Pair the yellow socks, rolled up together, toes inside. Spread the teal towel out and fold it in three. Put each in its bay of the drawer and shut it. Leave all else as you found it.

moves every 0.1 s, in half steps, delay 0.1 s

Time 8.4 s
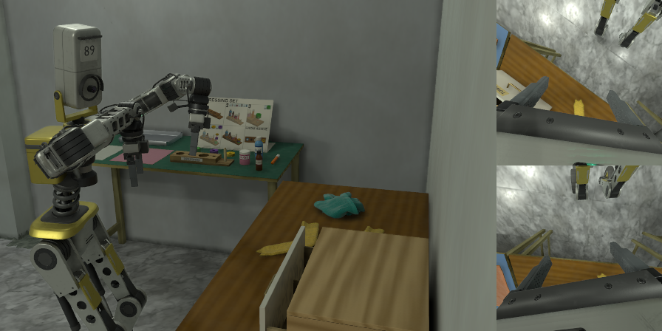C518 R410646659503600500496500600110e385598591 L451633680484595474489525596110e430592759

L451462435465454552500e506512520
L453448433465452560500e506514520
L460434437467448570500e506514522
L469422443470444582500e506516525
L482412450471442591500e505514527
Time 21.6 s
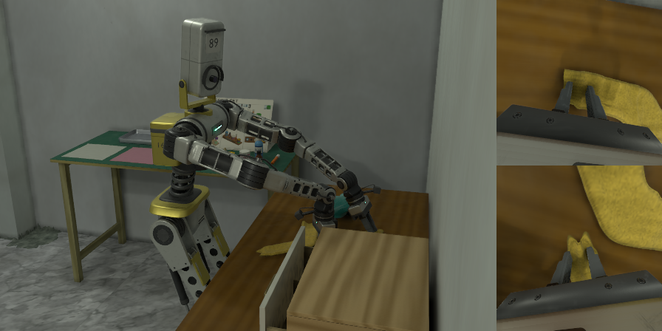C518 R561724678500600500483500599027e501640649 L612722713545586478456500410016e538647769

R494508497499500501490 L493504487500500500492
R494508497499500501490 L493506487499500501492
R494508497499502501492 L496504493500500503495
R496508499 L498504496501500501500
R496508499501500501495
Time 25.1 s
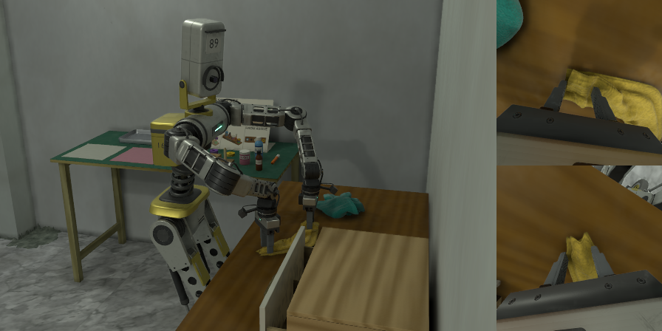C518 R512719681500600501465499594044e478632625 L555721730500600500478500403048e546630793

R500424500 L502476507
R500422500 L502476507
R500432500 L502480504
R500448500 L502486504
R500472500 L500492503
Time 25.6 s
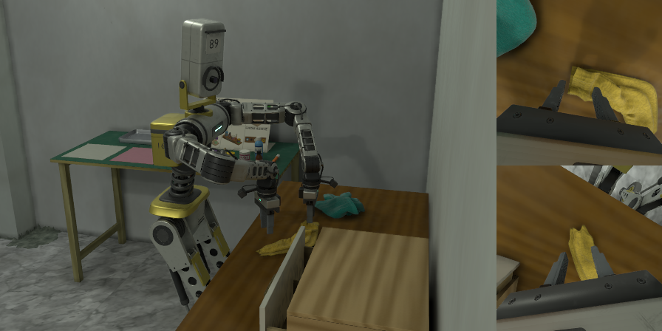C518 R512700681500600501465500594044e475624623 L556715732500600500478500403051e546627796

hold
R500500500
hold
R503500500500500500509
R510498504507496493500 L498512493
R522498512521492484510 L492528485
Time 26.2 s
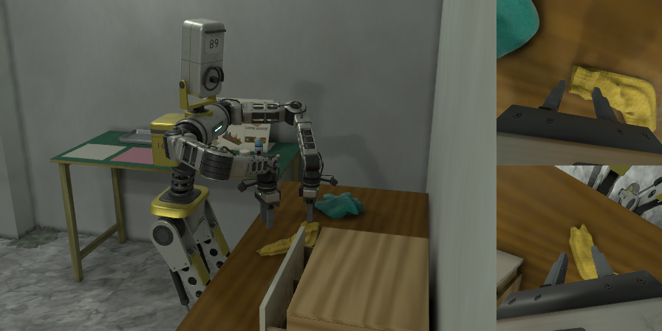C518 R513697681500600500465499594050e475623623 L556714732500600500478500403051e546627796

R536492517533488471500e450510477 L491534483
R549480518540484461500e436514472 L495532487
R557466518542482452500e426512474 L498528496
R561452514541484445500 L499526499500500500483
R560436507538488439500 L500516497
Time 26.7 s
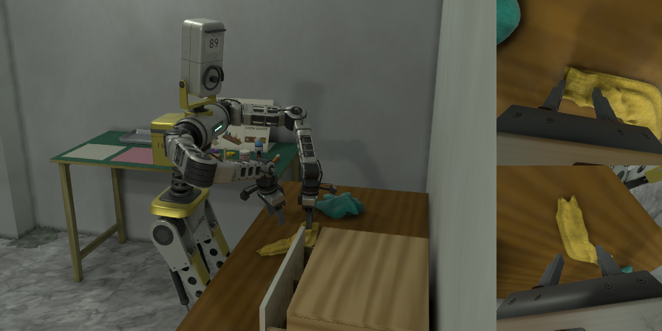C518 R525692686530589534449484585060e458626616 L555723729500600500478500403051e546633791

R555426500534492435500 L500506497500500500490
R548422490526496437500 L500506500500500500490
R539420485522498441500 L499506499500500500490
R529432484517500453500 L499506499501500501490
R519452488512500464500 L499508499501500501490
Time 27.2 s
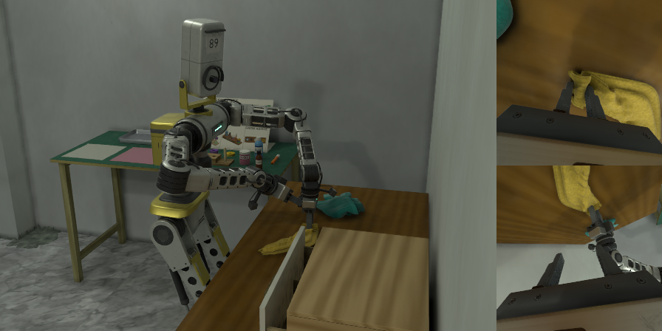C518 R537672684567549556438495578060e442629614 L555723728501600500478500403028e546633791

R511472494498496473500 L497506497500500500490
R506490497484490476500 L497506500500500500493
R503498500470482474500 L496488493501500501492
R500502500457478467500 L495464485501500501495
R499500501445472456500e500500500 L494436475e501462487
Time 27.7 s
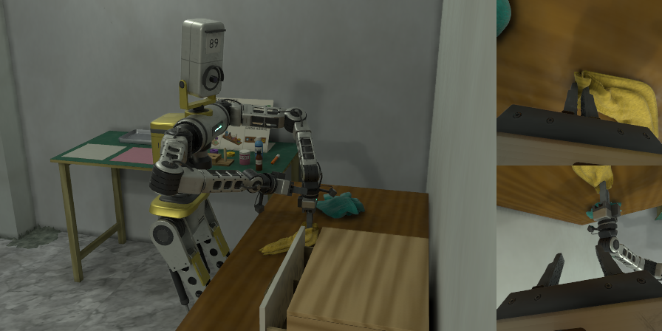C518 R539667683572538558432522570060e440629614 L554721727500600500478500403007e546632790

R499500501435466450500 L492418471e502452486
R500500500431462445500 L493408466500496500500e497450486
R501502499428462443500 L493406469500490500500e497450489
R501500499426462441500 L496402472499478499500e495448490
R499500499425462443500 L501400473498468496500e493446493
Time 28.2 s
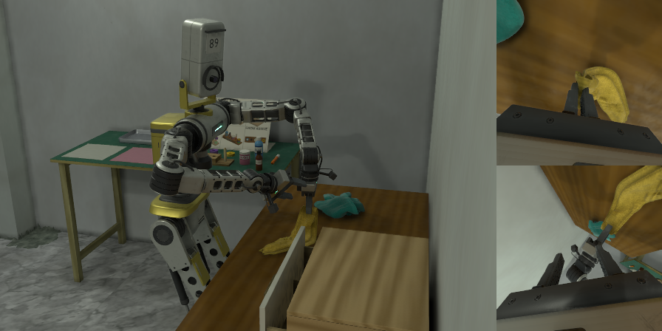C518 R539667683573538557445582515060e440629614 L552698719500600500483500401007e545618787

R499500501426462444500 L504406479498458496500e491448495
R500500500428460443500 L507414484497450497500e490452496
R500498500426460441500 L508418486496448496500
R500500500426462441500 L508422488496448496500
R500500500428462443500 L508424488496446496500
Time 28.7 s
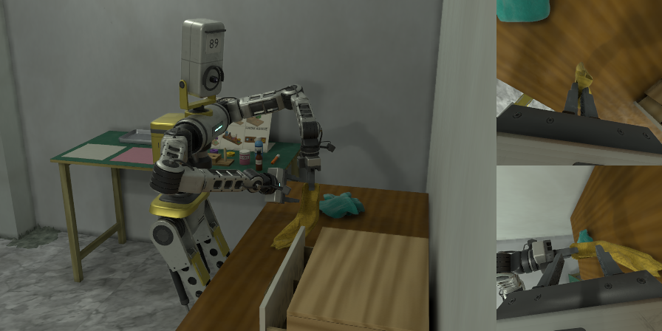C518 R539667683572538557494586450060e440628614 L554676714504600498520497402007e543607786

R500502500429462444500 L508426488497448497500
R500500500448472459500 L505446491499462499500e487466490
R500500500471486478500 L503472497499480499500
R500500500486492489500 L503488500499490499500
R500500500491494492500 L501492499500492500500
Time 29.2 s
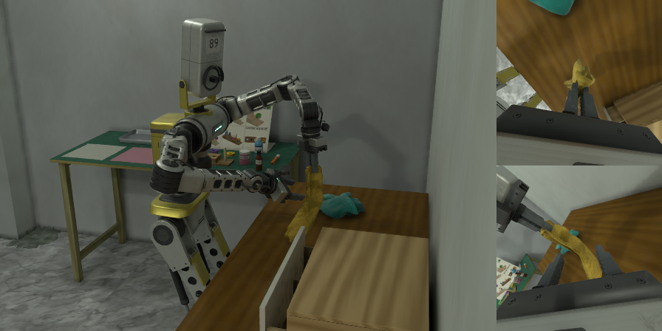C518 R539667683573538557541542419060e440628614 L555660712508600497554493416007e540598784

R501500499491496492500 L503490497500492500500
R500500500490496493500 L501490499500492500500
R499500501490494493500 L501490499499492499500
R500500500491494492500 L501490499499492499500
R501500499491496492500 L501490499500492500500
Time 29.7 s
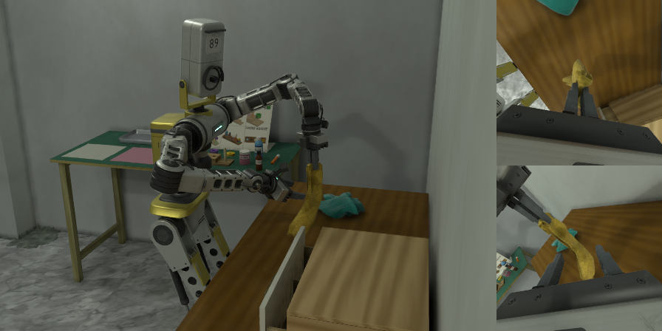C518 R539667683572538557548531418060e440628614 L556658711509600497560492420007e539597784

R500500500490496493500e506486500 L501490499500492500500e498498496
R500500506490494493500e517466500 L501490499500492500500e496492496
R502500504491494492500e523448502 L501490499499492499500e497494497
R500500497490494493500e516452504 L501490499499492499500e496492499
R500500494490496493500 L500490500500492500500
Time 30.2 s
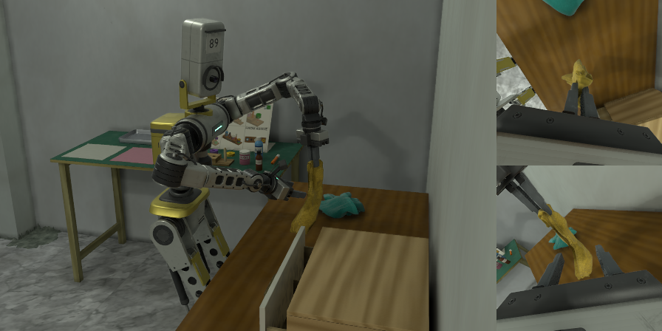C518 R539667684572538558554522418060e443622614 L556655711509600498565492424007e539596783

R499500499484492488500 L500482497500488500500
R499502499462480470500 L504458493497472497500
R500500500439468454500 L508434491497456494500
R500500500429462444500 L507422490497448494500
R500500500428460443500 L507422490497446497500
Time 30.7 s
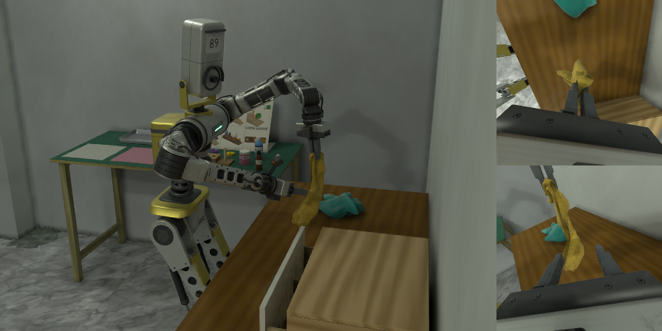C518 R539667683572538557568477430060e444617614 L557644710512599499582489443007e535590780

R500502500428462443500 L508424488497446497500e469464471
R500500500426462441500 L510426490496448496500e468464470
R499500499426462441500 L507428490497450494500
R500498500428460443500 L507434493496454496500
R500500500426462444500 L505448494497464497500
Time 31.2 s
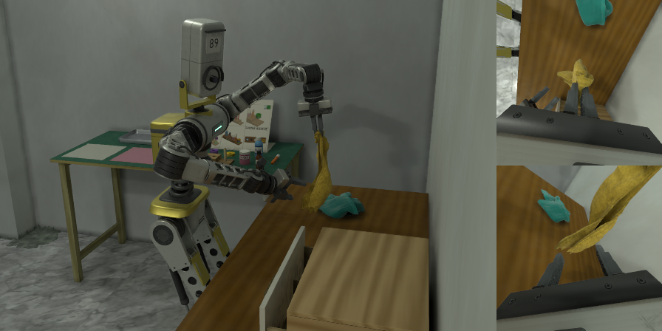C518 R539667683573538557555417485060e444618614 L559626707515599502598485484007e529583774

R500502500425462443500 L504466496499476499500
R499500501428460443500 L503484497499488499500
R500500500428460443500 L501496499
R500502500428462443500 L500500500
R501500501428462443500
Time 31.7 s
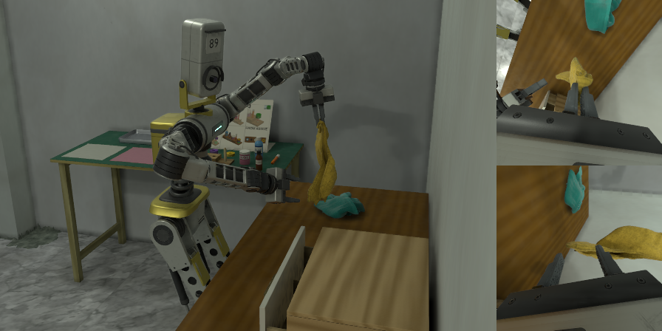C518 R539667683572538558492422562060e444618614 L560618706516599503599484503007e525581770

R500500500429464444500
R501500499433466448500e500502500 Le501500499
R500500500442470456500 L501500501500498500500
R500500497454476465500 L500500500
R500498500467482474500
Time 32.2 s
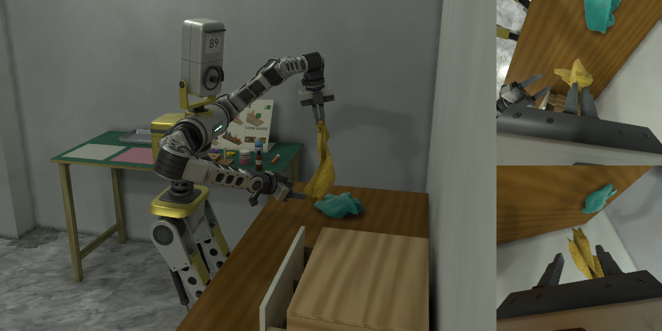C518 R539667683572539557445482582060e444618614 L560617706516599503599484503007e525581770

R500500500478488482500
R500502500490494490500
R500500500497498497500
hold
hold
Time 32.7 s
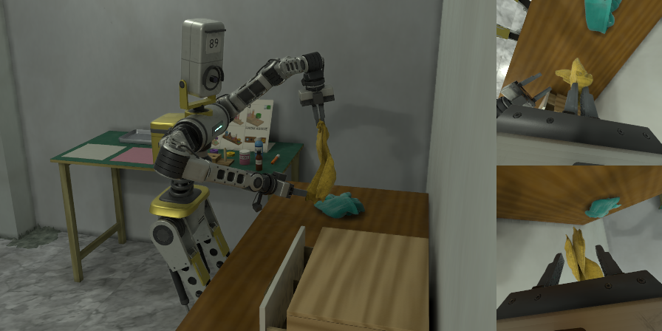C518 R539667683572538557438500578060e444617614 L560618706516599503599484503007e525581770

hold
hold
hold
hold
hold
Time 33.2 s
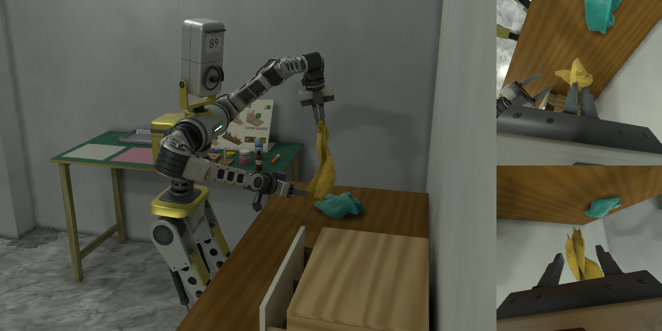C518 R539667683572538557438500578060e444617614 L560618706516599503599484503007e525581770

hold
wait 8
R504500501500500500510
R521496506499500501500
R543492513496498504512e553484508
R557490518495498506500e571468515
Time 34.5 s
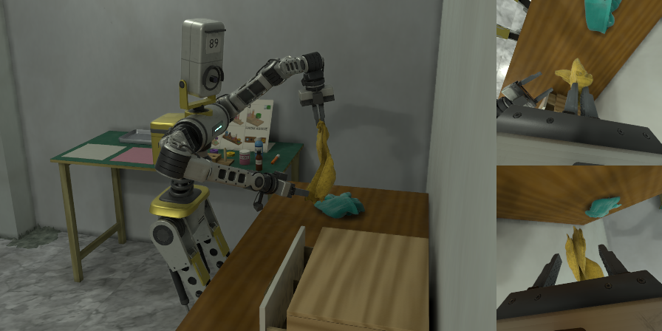C518 R542666684572539557438500578082e450616615 L560618706516599503599483503007e525581770

R563492521495498506500
R553504523495496506500
R540514524495496506500
R529520525495496506500
R522520521496496507481e547484526
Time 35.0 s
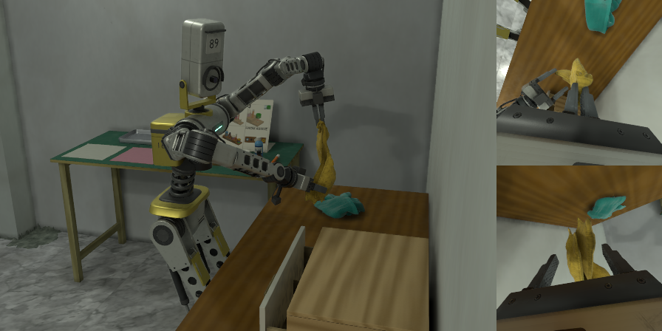C518 R556667690567546558435500576082e468609621 L560618706516599503599484503007e525581769

R516512512e530484518
R507504504499498501462e510496507
R501504501e503504500
R501500501500500500479e503504500
R503502503e503504500
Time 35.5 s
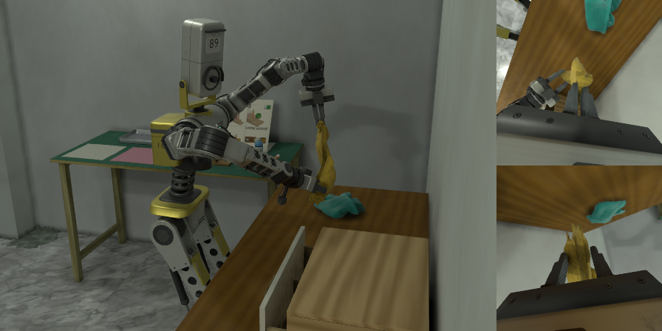C518 R558670693565549558433500575042e472607624 L560617706516599503599484503007e525581770

R501502501500502500479e500504497
R501502501
R501500501504504504500 L501500499500500500500
R501500501528520523500 L507504493497506503500
R500500500552540547500 L514508485495514506500
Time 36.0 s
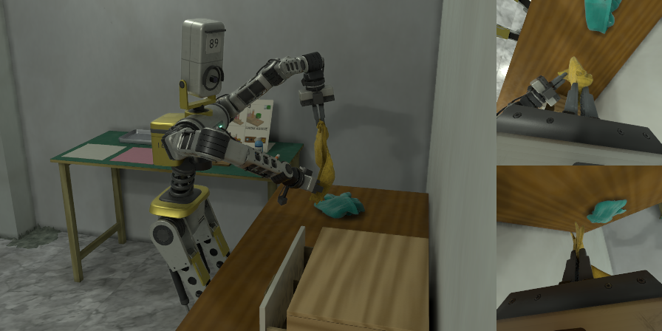C518 R559670693565549558436495577004e473608624 L560618706516599503599484502007e526582769

R501502499565550559500 L516510480492518506500
R500500500568550559500 L516510480492516506500
R500500500565550556500 L516510480493516507500
R500500500564548558500 L516510480493516507500
R500502500565548559500e487540485 L516510480493516504500
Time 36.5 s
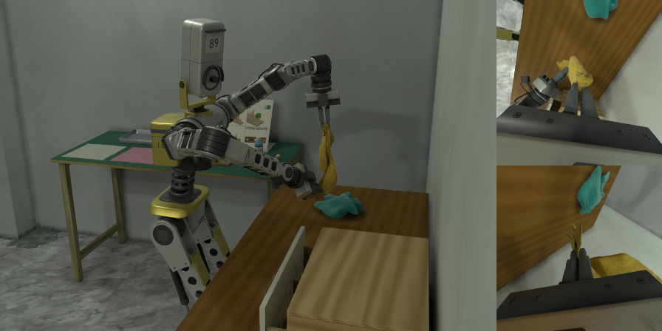C518 R559670693565549558493428569004e472609623 L564620701509599494599490488007e528587765

R499500501565548556500e481560479 L515510481493516504500
R500500500542532537500 L508506488496512504500
R500500497517514514500
L501498501
R499500501500500500500
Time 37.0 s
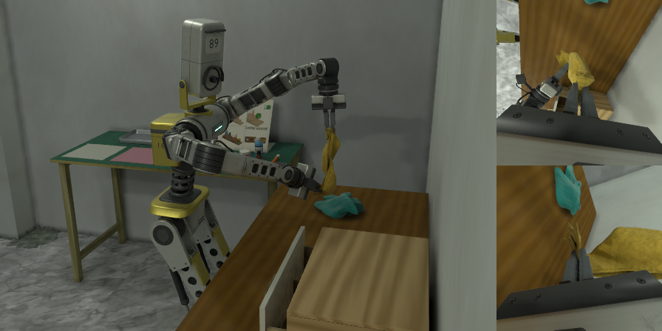C518 R559670693565549558534413535004e470617621 L567622698505599490597492478007e528590762

hold
hold
hold
hold
hold
